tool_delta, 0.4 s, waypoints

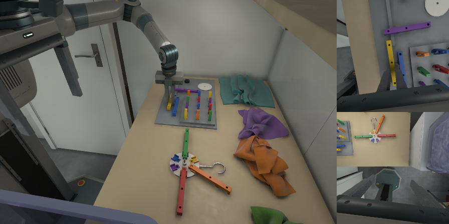R -252 234 322, 0 100 0, -32 0 -95, 128. L -5 562 810, 1 100 7, 99 0 -15, 15. Base. Camera 592, -2 62 79, 100 3 0

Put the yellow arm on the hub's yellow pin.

R500500500500500500500 L474516432499500511485 B500500500
